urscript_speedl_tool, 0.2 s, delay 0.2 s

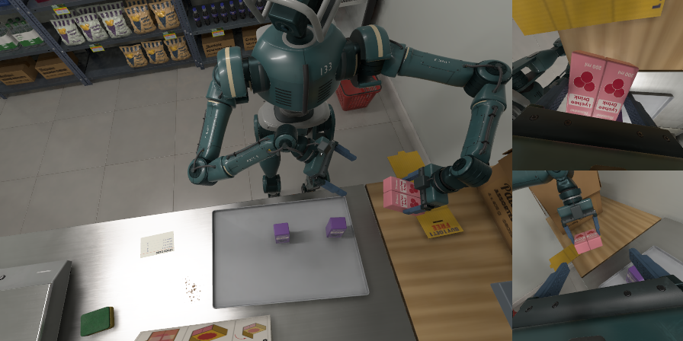R 188 721 351, 81 49 -33, -38 0 -93, 110. L 389 827 321, -32 94 10, -18 4 -98, 96. Base. Camera 977, -9 88 46, 99 10 0

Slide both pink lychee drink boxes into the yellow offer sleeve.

speedl(in_tool([0.000, 0.000, 0.000, 0.00, 0.00, 0.00]), a=5) # right
rq_move(1) # right
speedl(in_tool([0.193, -0.067, 0.056, -0.11, 0.47, -0.48]), a=5) # left
rq_move(81) # left
set_base([0.000, 0.000, 0.00])
